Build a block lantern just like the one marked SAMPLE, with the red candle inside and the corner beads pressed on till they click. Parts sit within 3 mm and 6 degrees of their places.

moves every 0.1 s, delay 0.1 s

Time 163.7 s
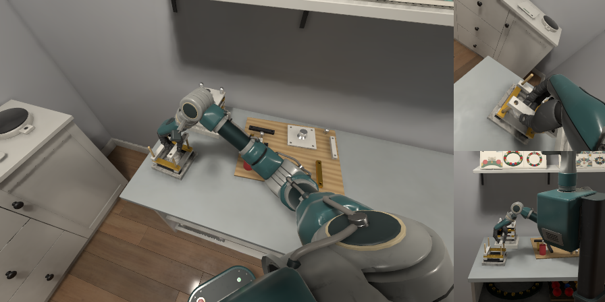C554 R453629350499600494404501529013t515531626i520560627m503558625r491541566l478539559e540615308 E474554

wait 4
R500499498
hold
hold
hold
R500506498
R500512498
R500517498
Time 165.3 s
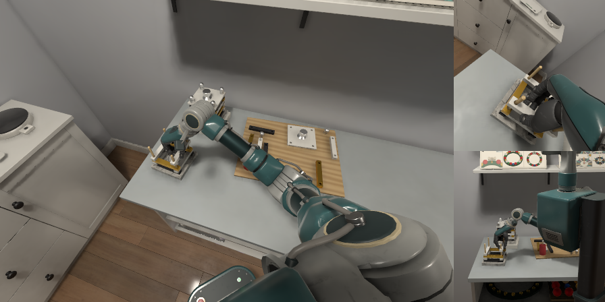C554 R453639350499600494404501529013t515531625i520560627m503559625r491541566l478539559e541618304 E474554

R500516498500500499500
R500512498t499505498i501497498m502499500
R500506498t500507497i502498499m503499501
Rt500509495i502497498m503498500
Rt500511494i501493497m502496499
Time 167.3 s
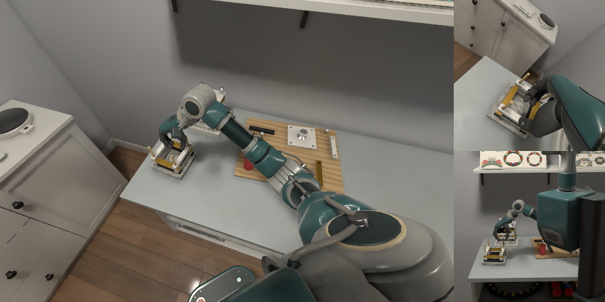C554 R457624351499600494406501535028t515525625i524569626m506569625r491541566l478539559e541614309 E474554

R536497506501519499500
R537504506501519499500
R537504506501519499500
R536504506500520499500e522505484
R536504506500520499500
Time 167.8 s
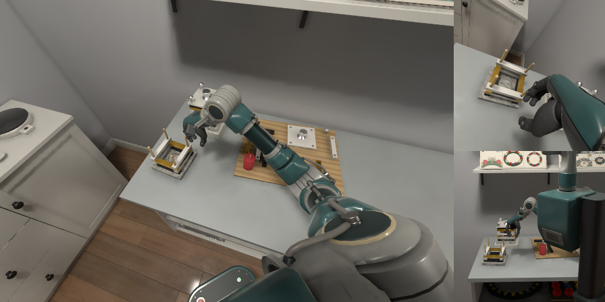C554 R475623354498600496423501564028t515526625i524568626m506569625r491541566l478539559e554615304 E474554

R536504506501520499500
R537504506501519498500
R537504506501519498500
R536504506500520499500
R536504505501520499500
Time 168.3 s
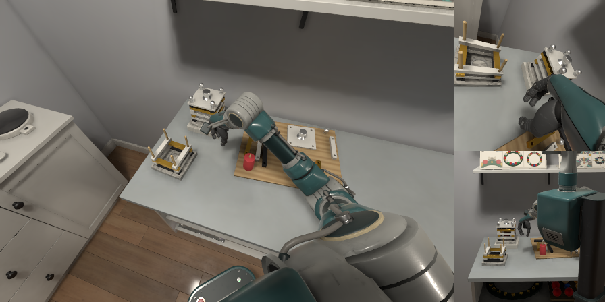C554 R494626358498600497451501587028t515526625i524568626m506569625r491541566l478539559e565617296 E474554

R536504505501519498500
R536504506501519498500
R536504506500520499500
R537504506500520499500
R536504506501520499500
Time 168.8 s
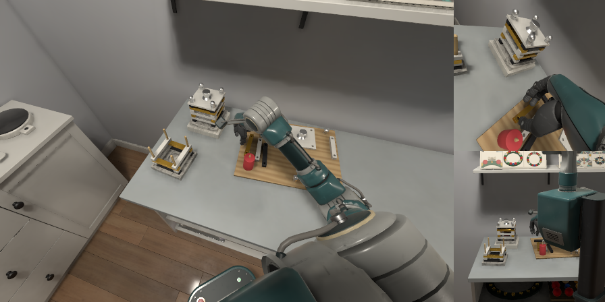C554 R513628362498600498484501599028t515526625i524568626m506569625r491541566l478539559e572618289 E474554

R536505506501519498500
R536505505500519499500
R537505505500520499500
R536505505500520499500
R536505506501519498500
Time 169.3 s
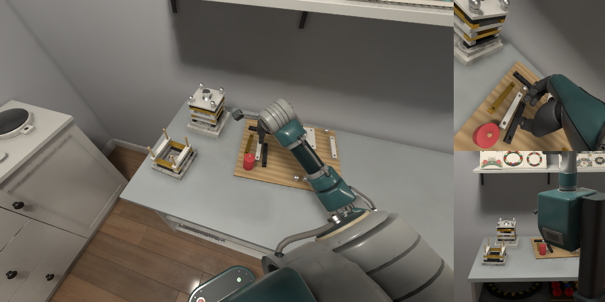C554 R532631365499600499519501598028t515526625i524568626m506569625r491541566l478539559e576618283 E474554

R536505506501519498500
R536505506500520499500
R536506506500520499500
R536506506500520499500
R536506505500519499500
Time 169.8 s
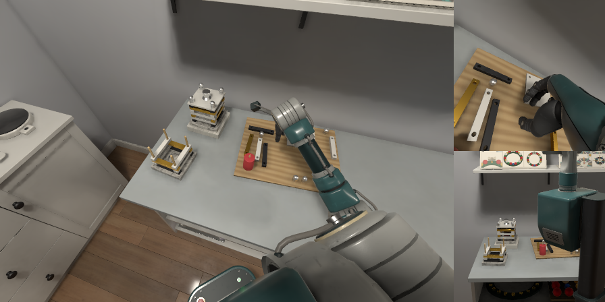C554 R551634369500600500552501585028t515526625i524568626m506569625r491541566l478539559e576619281 E474554

R536505505501519499500
R537505506501520499500
R536506506500520499500
R536506506500519499500e501496508
R536506506500519499500
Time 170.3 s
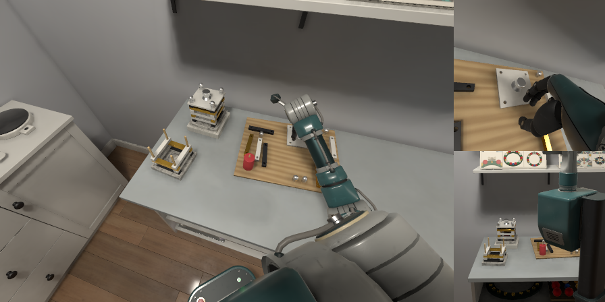C554 R570638373499600500578501562028t515526625i524568626m506569625r491541566l478539559e575619282 E474554

R537506505500520499500
R536506505500520499500
R536506506501520499500
R536505506501519499500
R536506506500519499500
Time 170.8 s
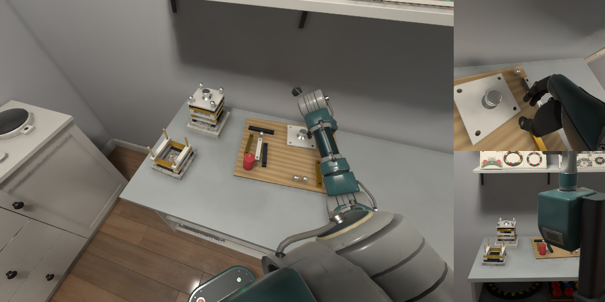C554 R589641377500600500595500531028t515526625i524568626m506569625r491541566l478539559e574617287 E474554

R536506506500519499500
R536506506501520499500
R536505505501520499500
R533507505500518499500
R524514503500513499500
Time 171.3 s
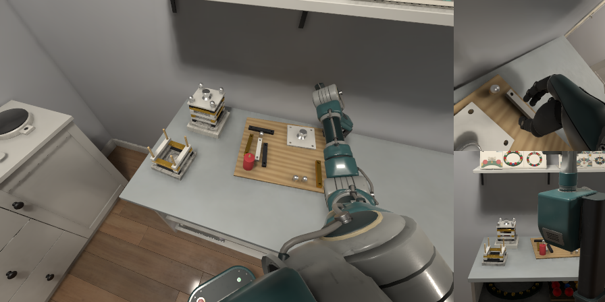C554 R608645380499600500600501496028t515526625i524568626m506569625r491541566l478539559e573612296 E474554

R515520501500508499500
R506515499
hold
R499499498501500500500
hold
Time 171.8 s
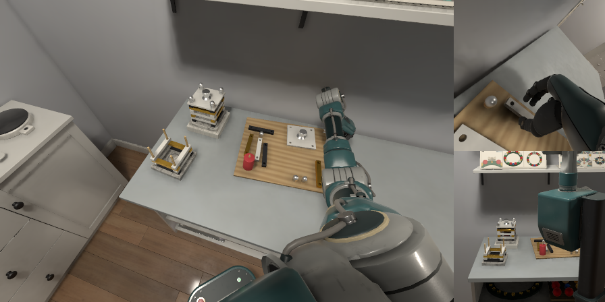C554 R614651381500600500599500486028t515526625i524568626m506569625r491541566l478539559e571609301 E474554

hold
R503507498500502500500
R505515497500503500500
R504518497
R501515498500501499500
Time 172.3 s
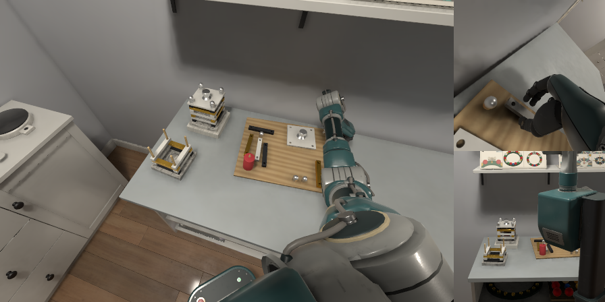C554 R615655381500600500599500483028t515526625i524568626m506569625r491541566l478539559e571609302 E474554

R500509498
hold
hold
hold
Rt501508500i498493500m498491500
hold
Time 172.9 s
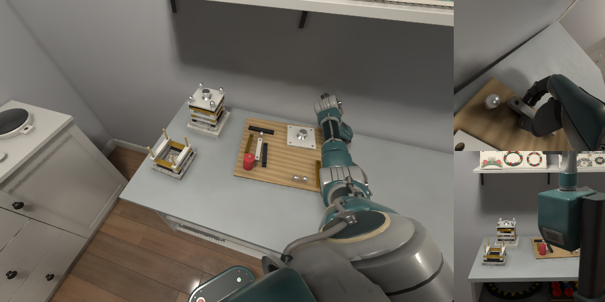C554 R615659381500600500598500483028t515526625i524568626m506568625r491541566l478539559e570609302 E474554

Ri498492500m499491500
Rt500505500i499495500m500496500
Rt500507499i499492499m500494499
Rt500510497i499489497m500493498
Rt501512496i499487496m500492497
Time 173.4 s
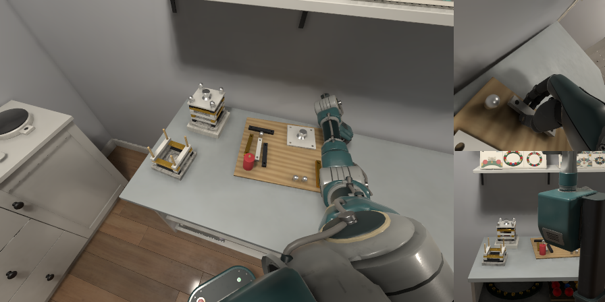C554 R615659381500600500598500483014t516531626i521561626m504559626r491541566l478539559e570609302 E474554

Rt501514495i499486495m500492496
Rt501517494i499486495
Rt501520493i499488495m500494496
hold
hold
R497484498e506497499
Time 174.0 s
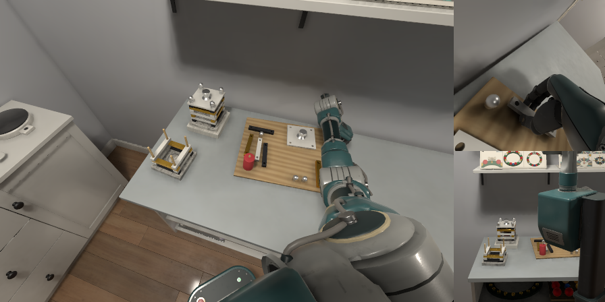C554 R615659381500600500598500483013t515530625i520558626m503558625r491541566l478539559e570609302 E474554

R491469498501498500500
R476463498501492500500
R460469497500486501500
R447477497499483501500
R443483498499482501500
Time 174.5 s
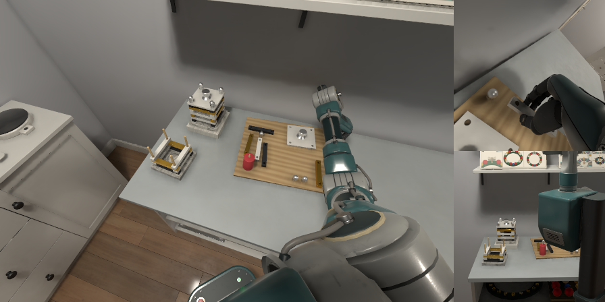C554 R606647380500600501600500493013t515531625i520559626m503558625r491541566l478539559e572611298 E474554

R441486497500481501500
R442486497500480501500
R442487497500480500500e493506496
R441487497500481500500e492504499
R441487497500481501500
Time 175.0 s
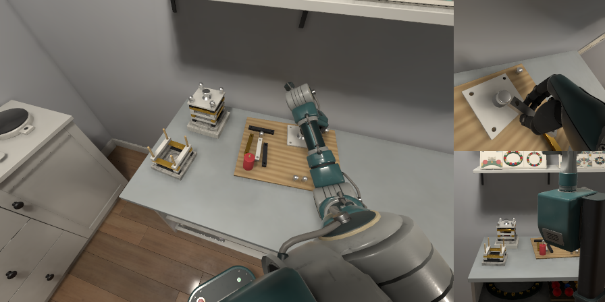C554 R577639379501600500596499527013t515531625i520559626m503558625r491541566l478539559e568617293 E474554

R441486497500481501500
R441487497500482501500
R442487497500483501500
R442488497499484501500
R442487497499484500500e481499512
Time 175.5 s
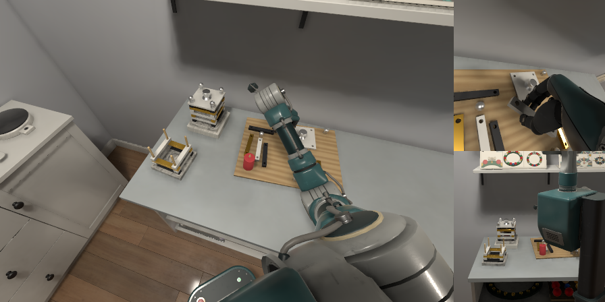C554 R547633378500600501583499556013t515531625i520559626m503558625r491541566l478539559e560620295 E474554

R441488497500485500500e479498513
R441488496500486501500e476498513
R441489496500487501500
R441489496500488501500
R441489496500489501500
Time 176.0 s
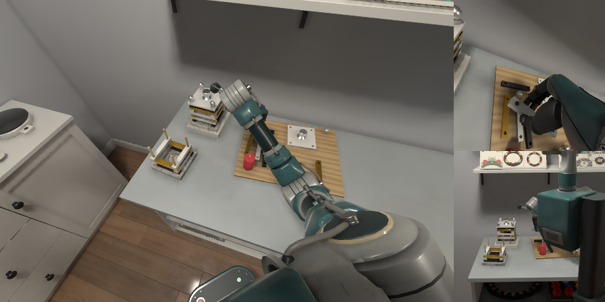C554 R517627377500600500565500576013t515531625i520559626m503558625r491541566l478539559e548619301 E474554

R441489497500490500500
R442490497500491500500
R442490496500491500500
R441490496500491501500e464488510
R441490496500491501500
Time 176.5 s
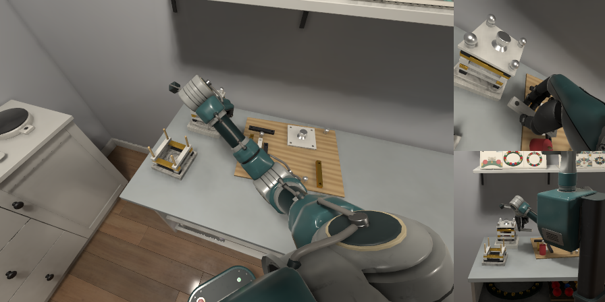C554 R488622376501600499551500586013t515531625i520559626m503558625r491541566l478539559e529616307 E474554

R442491496500492501500
R442491495500492500500
R442490496501492500500
R444491496501492500500
R456499496500493501500
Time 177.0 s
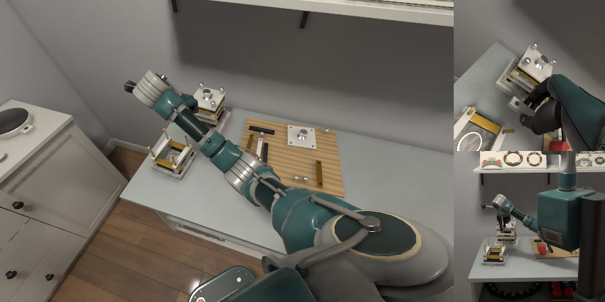C554 R458618375501600499538501593013t515531625i520559626m503558625r491541566l478539559e509608310 E474554

R471507497500495501500
R487508498
hold
hold
R500499499
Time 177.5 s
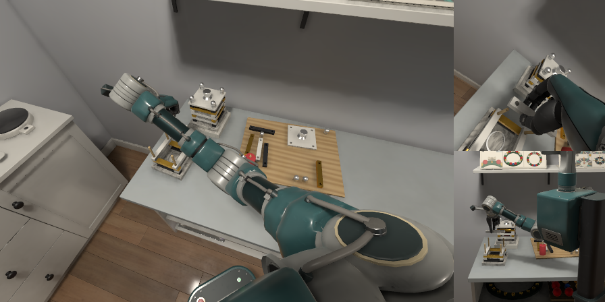C554 R444619374500600499531501595013t515531625i520559626m503558625r491541566l478539559e501605309 E474554

R500501499
R500508498500501501500
R501516497501502501500
R501518497
R501516498e505505498
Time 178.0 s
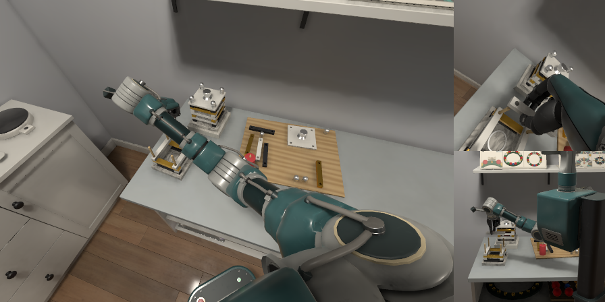C554 R445623374499600499532501595013t515531625i520559626m503558625r491541566l478539559e502606308 E474554

R500512498500500501500
R500508499
R499505498
R500505498
hold
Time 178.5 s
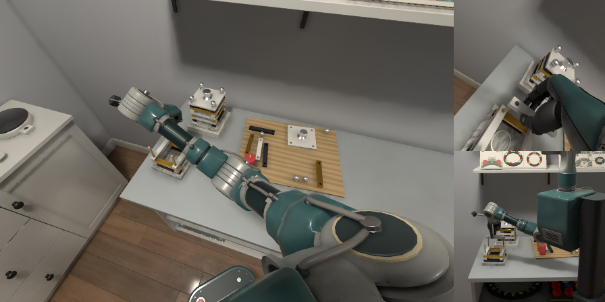C554 R445629374498600500533501594013t515531625i520559626m503558625r491541566l478539559e504609306 E474554

hold
hold
R499505499
R499512499
R500517498
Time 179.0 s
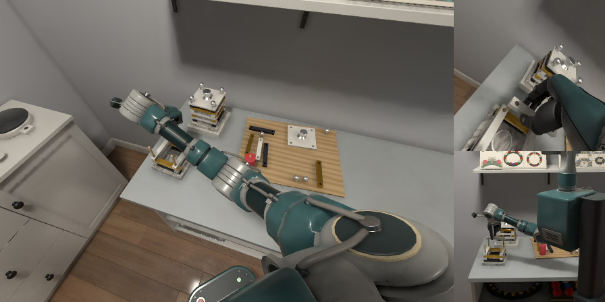C554 R445631374498600500533501594013t515531625i520559626m503558625r491541566l478539559e504609306 E474554

R500518498
R500518499
R500518498
R499515498
R500511498
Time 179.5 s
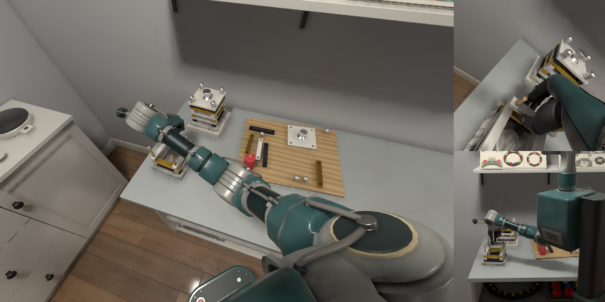C554 R445641374498600500533501594013t515531625i520559626m503558625r491541566l478539559e505612304 E474554

R500506499
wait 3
Rt499502500i501500500m501500501
Rt501500500i500499500m500499500
Rt500499500i500501500m500501500
Rt500499499i499501499m499501499
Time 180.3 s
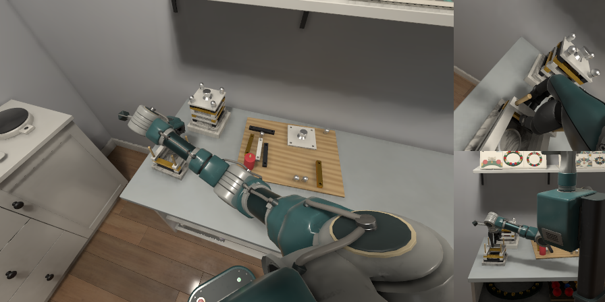C554 R445643374498600500533501594015t515529625i521560626m503559625r491541566l478539559e505613303 E474554

Rt500499500i499502500m499503500
R499497498t500498500i499503500m499503500
R499484498t500495500i501507500m501507500
R500467499t500497500i502507500m502507500
R500452500t500499500i503505500
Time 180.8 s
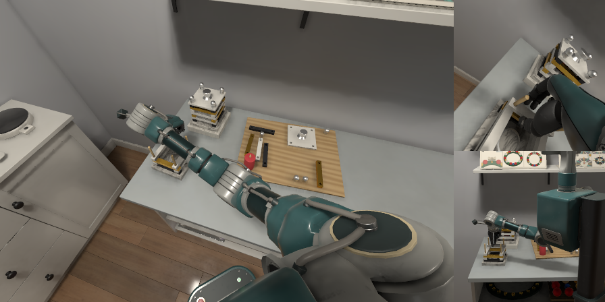C554 R445639374498600500533501594024t515525625i520565625m503564625r491541566l478539559e505612303 E474554

R502447500500498499500m503503501e497482516
R509455499500492499500i502500500
R519469498500485499500i501500500
R525485498500481500500e534506509
R526496498500480500500e543505511
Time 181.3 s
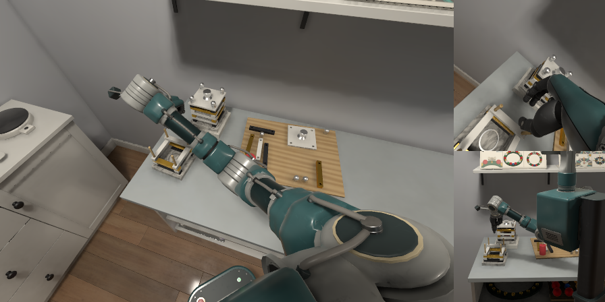C554 R450618374499600500519500598028t515525625i523568626m506569626r491541566l478539559e508608309 E474554

R525504498499480500500e545506508
R524507497499480500500
R524507497500480500500
R524507497500480500500
R525507498500480500500
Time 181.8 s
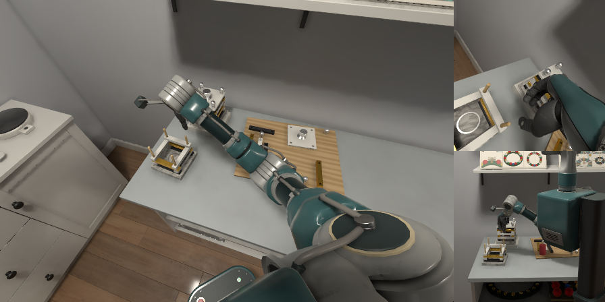C554 R463620373499600500482500598028t515525625i523568626m506569626r491541566l478539559e529611311 E474554

R526508498500479500500
R527508498500480500500
R527508497500480500500
R528508497500480500500
R530510497500480500500
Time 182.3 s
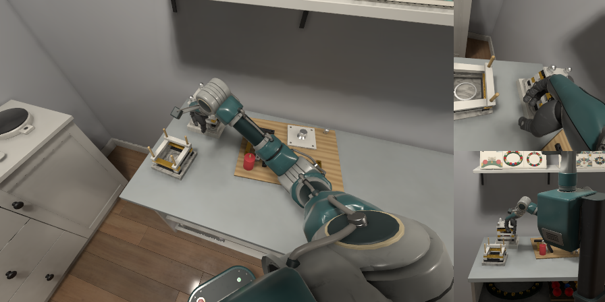C554 R476624372500600500448500586028t515525625i523568626m506569626r491541566l478539559e548613309 E474554

R532511497499480501500
R533511497499480501500
R535512498500480500500
R538513497500480500500
R543516497500480500500
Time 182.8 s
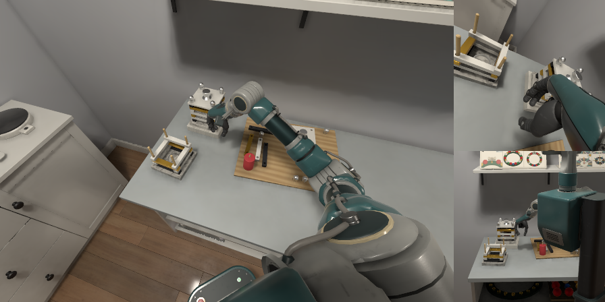C554 R493630371500600500421500561028t515525625i523568626m506569626r491541566l478539559e567609304 E474554

R547518497500480500500
R550520496500480500500
R553521495500481500500
R554523495500481500500
R551524496499482500500
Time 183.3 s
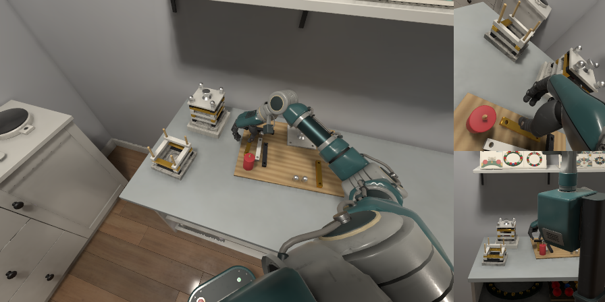C554 R518640370500600501405500530028t515525625i523568626m506569626r491541566l478539559e584603297 E474554

R536526496499487499500
R520526497500493499500
R506517497
R501506498
hold
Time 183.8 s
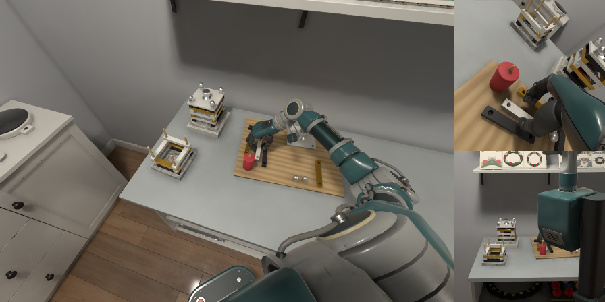C554 R531651369500600500401500515028t515525625i523568626m506569626r491541566l478539559e587602293 E474554

R500499499500499500500
R500499499
hold
R499500498
R497504495
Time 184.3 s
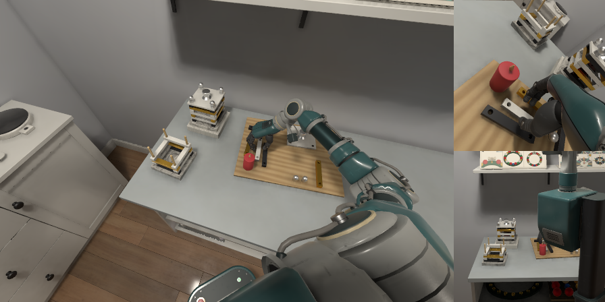C554 R531651369500600500401500514028t515525625i523568626m506569626r491541566l478539559e587602294 E474554

R495509493
R495511494
R497509497
R499506498
R500504498
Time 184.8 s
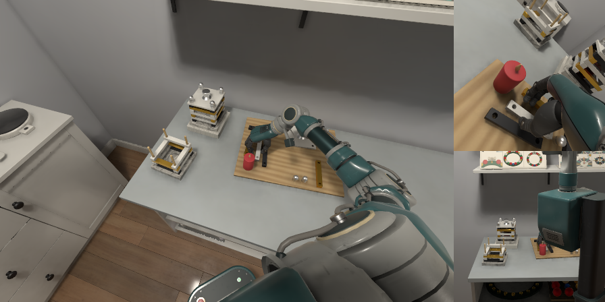C554 R530656368500600500401500514028t515525625i523568626m506569626r491541566l478539559e586603293 E474554

R501502498
R502502499
R502501499
R502501499
R501502498
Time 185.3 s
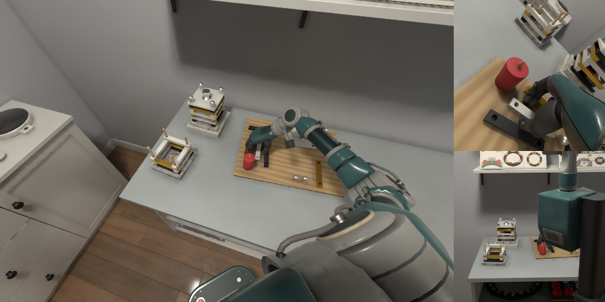C554 R530657367500600500401500514028t515525625i523568626m506569626r491541566l478539559e586604292 E474554

R501502498
R500502498
hold
hold
R500499499
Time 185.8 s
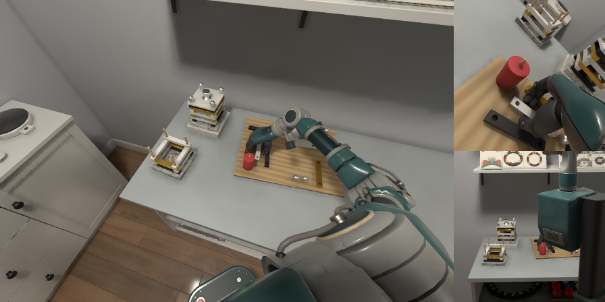C554 R531658368499600500401499514028t515525625i523568626m506568626r491541566l478539559e586604292 E474554

R500497499
hold
hold
hold
Rt501509500i498493500m498494500
Rm498490500
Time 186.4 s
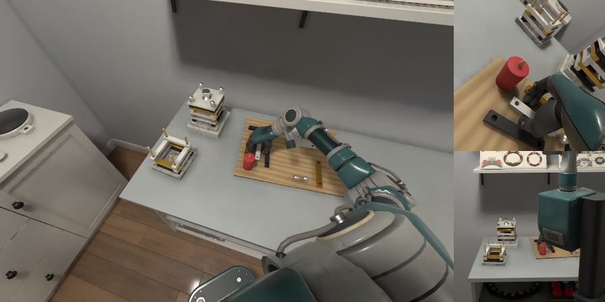C554 R531657367500600500401500514028t515525625i523568626m506568626r491541566l478539559e587604292 E474554

Ri498492500
Ri499494499
Rt500505499i499491499m499495499
Rt500508497i499490498m499494497
Rt501511496i499489498m500493497
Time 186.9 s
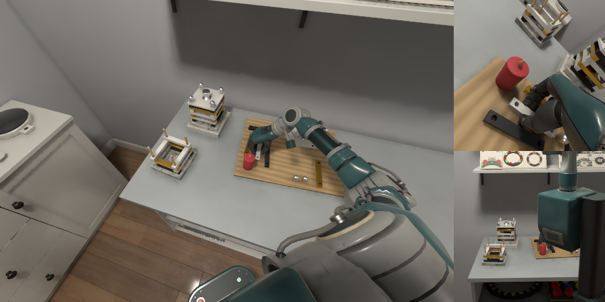C554 R531657367500600500401500514014t515530626i521560626m504559626r491541566l478539559e587604292 E474554

Rt501514495i499488496m501493496
Rt502518494i500490496
Rt502522493i500495498m501495497
hold
R499499498
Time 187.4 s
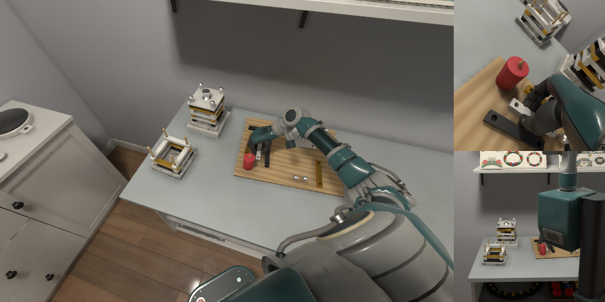C554 R531657367500600500401500514013t515531624i521560626m504559625r491541566l478539559e587604292 E474554

R499497498t498503500i500497499m500499500
R499484499t498504500i500496498m500497500
R499468499t498505500m500496500
R494454498501499500500t500510499i500495498m500494499
R486449497500497500500t501513497i500493497m500493497
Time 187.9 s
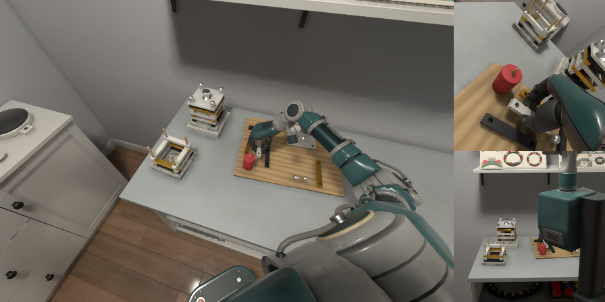C554 R531649367500600500401500514015t514530626i521560626m504560627r491541566l478539559e588602292 E474554

R473450494500493500500t501516495i499492497m500492496
R462457491500490500500
R453467488500487500500
R448474486499486500500t499505498i500499500m501500499
R446479485499484500500t500508497i501498501
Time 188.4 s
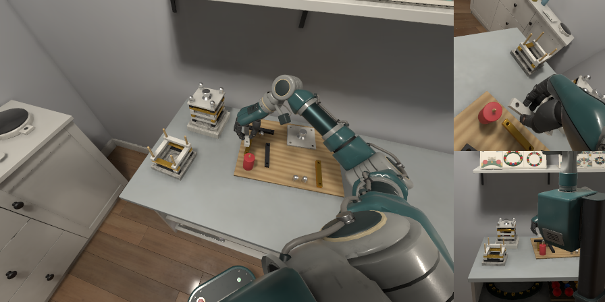C554 R514628363500600500400500498013t514531626i521559625m503558626r491541566l478539559e585597301 E474554

R446481485500483501500t500511496i501496501
R447483486500482501500t501514494m501497498
R449484486500481501500t502515494i500492497m501494497
R453486487500480501500t502510497i499494498
R457487487500480500500t499496503m499499501
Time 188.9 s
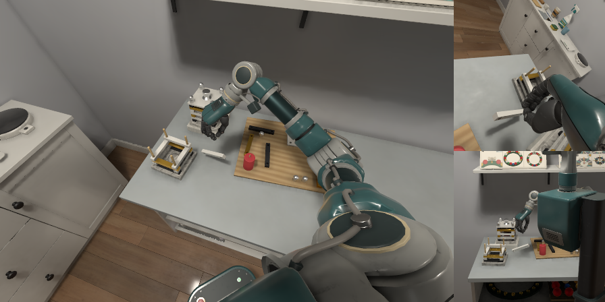C554 R487619356500600500406500466000t515544620i522554625m505557624r491541566l478539559e565600314 E474554

R462489488500480500500t498491504m499502502
R477493492500487500500t498491503
R492497496
Rt500497501
R500499498500500500500
